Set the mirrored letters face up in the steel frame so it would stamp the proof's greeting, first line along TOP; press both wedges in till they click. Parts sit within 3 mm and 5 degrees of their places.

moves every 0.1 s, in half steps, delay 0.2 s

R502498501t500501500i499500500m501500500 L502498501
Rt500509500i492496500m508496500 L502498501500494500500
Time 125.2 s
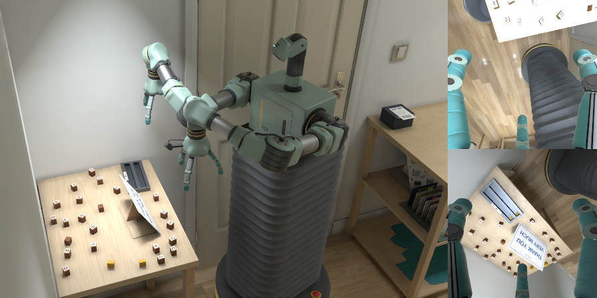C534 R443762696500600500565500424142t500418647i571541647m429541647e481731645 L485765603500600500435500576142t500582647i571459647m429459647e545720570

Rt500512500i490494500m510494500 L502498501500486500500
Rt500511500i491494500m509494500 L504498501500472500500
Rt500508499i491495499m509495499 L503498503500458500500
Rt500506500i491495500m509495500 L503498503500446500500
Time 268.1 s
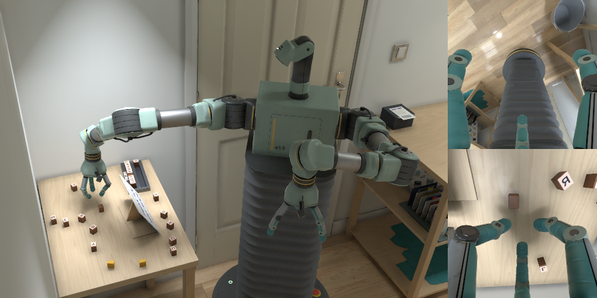C534 R384825644496600491400497503037t500474647i523513647m477513647e430725613 L559752528500600500407500462142t500582647i571459647m429459647e626709544

R436504412500448498500
R448516431500458500500
R469518454500472500500
hold
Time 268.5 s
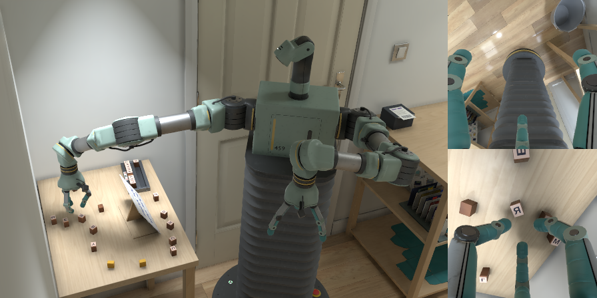C534 R370825625503600492406500465037t500474647i523513647m477513647e430734614 L559752528500600500407500462142t500582647i571459647m429459647e626709544

R499500494
hold
R504496501
hold
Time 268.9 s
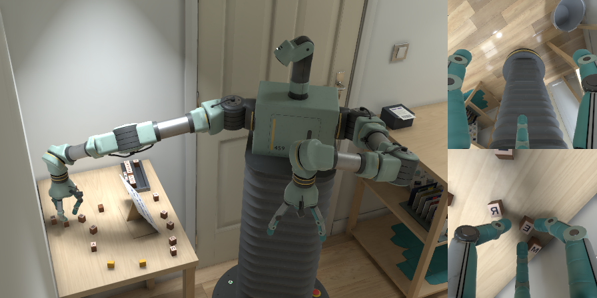C534 R366828619505600493411501454037t500474647i523513647m477513647e429742619 L559752529500600500407500462142t500582647i571459647m429459647e626709544

Rt500502500
Rt500509500
hold
hold
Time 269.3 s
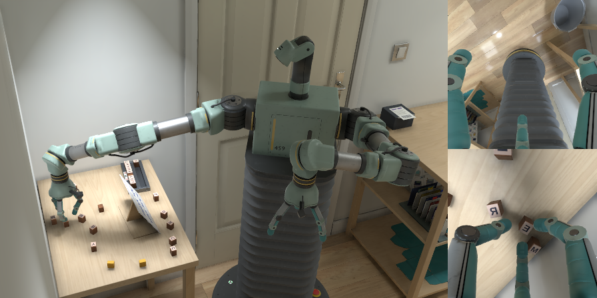C534 R366828619504600492411500454036t500475647i523513647m477513647e429742619 L559752528500600500407500462142t500582647i571459647m429459647e626709544

hold
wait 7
R506494501
R508494502
hold
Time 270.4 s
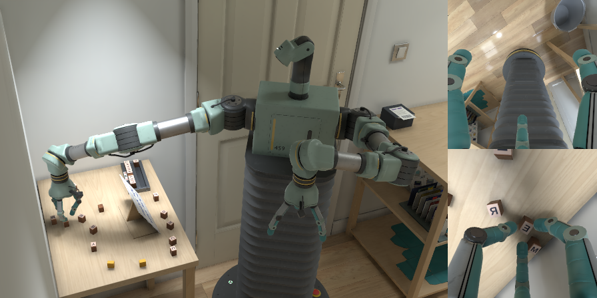C534 R366828619504600492411500454031t500483647i523513647m477513647e429742619 L559752528500600500407500462142t500582647i571459647m429459647e626709544

hold
hold
R504510501500504500500e504530501
R502526500500508502500e505546503
R504534501500508502500e505554507
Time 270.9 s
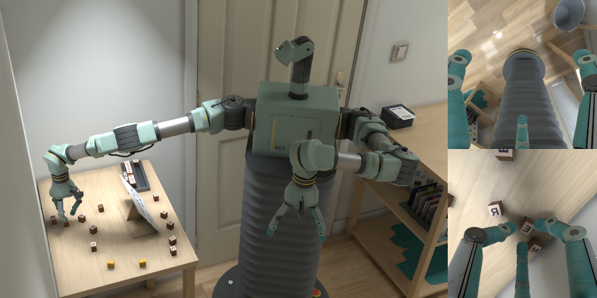C534 R366828619504600492411500454031t500483647i523513647m477513647e429741618 L559752528500600500407500462142t500582647i571459647m429459647e626709544

R503530503e501544513
R505516503
hold
R504496501
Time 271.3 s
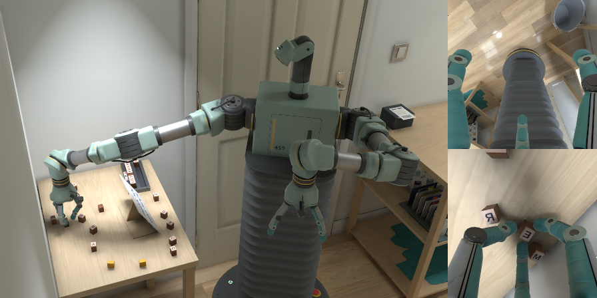C534 R366833618503600492409500458031t500483647i523513647m477513647e430748619 L559752528500600500407500462142t500582647i571459647m429459647e626709544

hold
hold
Ri494496500m507496500
hold
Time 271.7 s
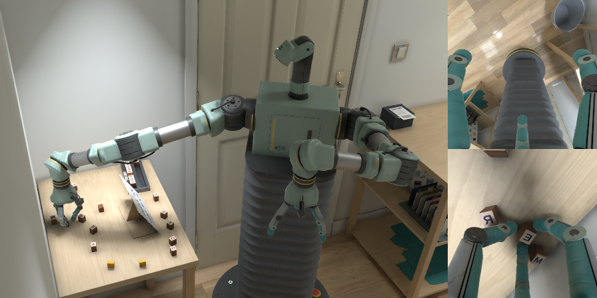C534 R366835618503600492409500458031t500483647i523513647m477513647e430750619 L559752528500600500407500462142t500582647i571459647m429459647e626709544

hold
Rm502499500
Ri496499499m502499499
Ri495498499m503499499
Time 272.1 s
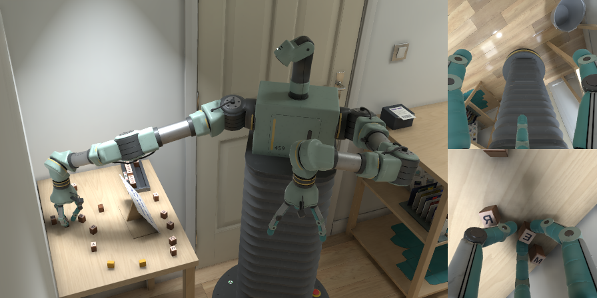C534 R366835618503600492409500458023t500483647i519510647m482510647e430750619 L559752528500600500407500462142t500582647i571459647m429459647e626709544

Ri493498499m504499499
Ri493499499m506500498
Ri493499498m507500498
Ri493500497m508500497
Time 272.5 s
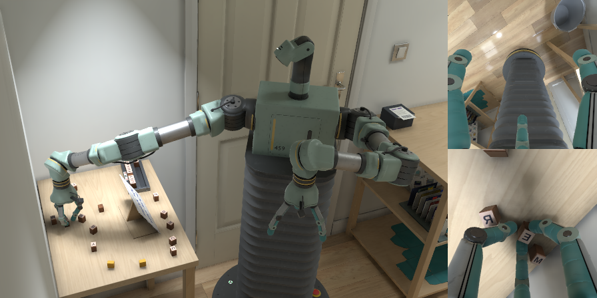C534 R366835618503600492409500458022t500483647i517509647m482509647e430750619 L559752528500600500407500462142t500582647i571459647m429459647e626709544

hold
hold
R505476503
R507454506500502500500e501476478
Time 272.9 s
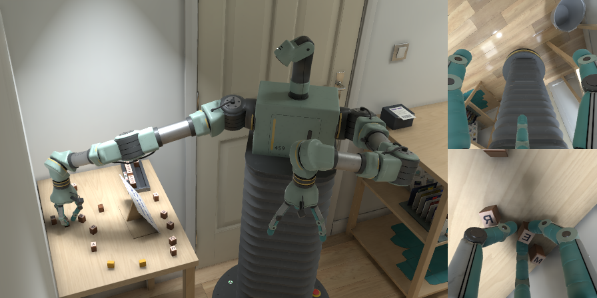C534 R366835618503600492409500458021t500483647i516509647m483510647e430750619 L559752528500600500407500462142t500582647i571459647m429459647e626709544

R516436520498510500500e504456462
R528434539498522500500
R549454574497542497500
R565474603495560497500
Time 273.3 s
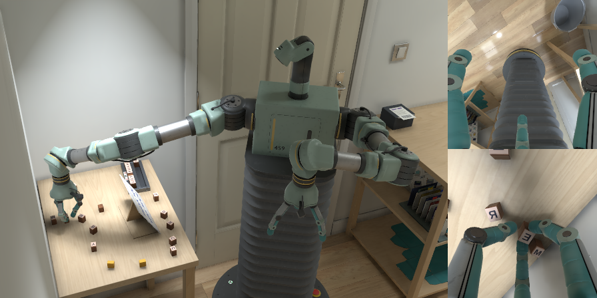C534 R367829619503600492409500460021t500483647i517509647m483510647e430745615 L559752528500600500407500462142t500582647i571459647m429459647e626709544

R577492624495570497500
R580496629494572499500
R580498629494572499500
R578498626494572501500e483476539
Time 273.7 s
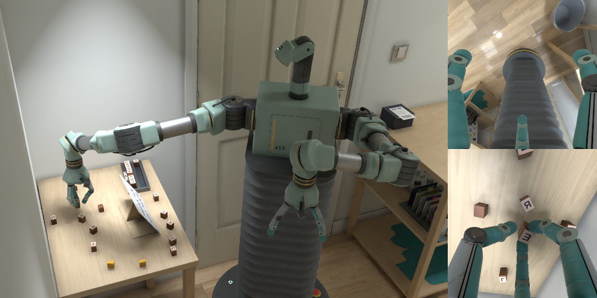C534 R376823635501599488400500490021t500483647i517509647m483510647e431736610 L559752528500600501407500462142t500582647i571459647m429459647e626709544

R579496624494572501500e481478547
R581496625494572501500e479484557
R581498625494572501500e480498561
R580498627495572503500
